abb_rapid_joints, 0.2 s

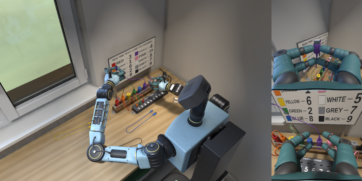R joints 2 34 -10 120 11 -39 117, 590 -236 172, 96 17 -24, 16 -99 -4, 31, tips 18 -25 131, 19 22 131, -19 22 131, -19 -22 131. L joints 71 45 -53 100 95 -25 76, 611 46 432, 58 -81 0, -81 -58 0, 10, tips 19 13 108, 19 -13 108, -19 -7 108, -19 7 109. Torso joints 677. Base. Camera -286 624 1294, 56 -44 -70, -64 -77 -2
T_ROB_R: MoveAbsJ [2.3,34.0,-10.3,120.2,11.0,-38.5,116.9], vmax, fine, tool0;
T_ROB_R: g_MoveTo 31.2;
T_ROB_R: Set_thumb [18.3,-25.0,130.9];
T_ROB_R: Set_index [18.6,22.3,131.1];
T_ROB_R: Set_middle [-18.6,22.2,130.8];
T_ROB_R: Set_ring [-18.6,-22.1,131.0];
T_ROB_L: MoveAbsJ [70.9,45.4,-53.5,100.1,94.8,-24.8,76.2], vmax, fine, tool0;
T_ROB_L: g_MoveTo 10.3;
T_ROB_L: Set_thumb [18.6,13.4,108.2];
T_ROB_L: Set_index [18.6,-13.1,107.9];
T_ROB_L: Set_middle [-18.6,-6.8,108.5];
T_ROB_L: Set_ring [-18.6,6.5,108.6];
Set_torso [677.0];
Set_base [0.0,0.0,0.0];

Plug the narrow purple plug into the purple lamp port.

T_ROB_R: MoveAbsJ [-9.8,47.0,-3.4,135.0,23.8,-37.1,115.7], vmax, fine, tool0;
T_ROB_R: g_MoveTo 31.4;
T_ROB_R: Set_thumb [18.8,-24.4,130.9];
T_ROB_R: Set_index [18.6,23.7,131.0];
T_ROB_R: Set_middle [-18.6,23.5,130.7];
T_ROB_R: Set_ring [-18.6,-23.4,130.9];
T_ROB_L: MoveAbsJ [70.9,45.4,-53.5,100.0,94.7,-24.8,76.3], vmax, fine, tool0;
T_ROB_L: g_MoveTo 0.0;
T_ROB_L: Set_thumb [18.6,12.2,107.5];
T_ROB_L: Set_index [18.6,-10.9,106.9];
T_ROB_L: Set_middle [-18.6,-3.5,106.4];
T_ROB_L: Set_ring [-18.6,3.1,106.5];
Set_base [0.1,0.2,0.0];
